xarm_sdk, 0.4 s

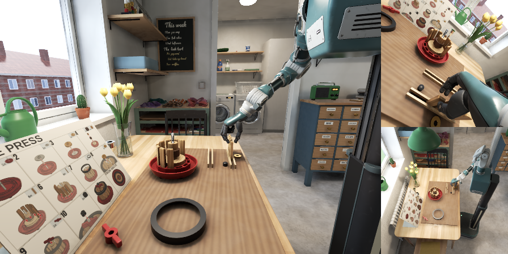R 327 -223 867, 0 1 -100, 98 19 0, 20, tips 15 29 124, 24 64 125, 7 65 125, -10 40 66, -22 39 60. Base. Camera 254 612 1136, 31 -92 -24, -95 -31 -1
arm.set_servo_cartesian([327.0, -222.9, 866.5, 179.9, -0.3, 101.2])
arm.set_gripper_position(175)
arm.move_thumb(14.7, 29.3, 124.1)
arm.move_index(23.8, 63.7, 125.0)
arm.move_middle(6.7, 64.6, 125.0)
arm.move_ring(-9.6, 40.0, 66.3)
arm.move_little(-21.7, 39.2, 59.8)
base.move(0.0, 0.0, 0.0)

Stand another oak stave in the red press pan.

arm.set_servo_cartesian([326.5, -222.2, 855.2, 179.9, -0.4, 101.1])
arm.set_gripper_position(160)
arm.move_thumb(14.7, 31.3, 124.1)
arm.move_index(23.7, 63.1, 125.0)
arm.move_middle(6.7, 62.6, 125.0)
arm.move_ring(-9.7, 40.0, 66.4)
arm.move_little(-21.5, 39.2, 59.9)
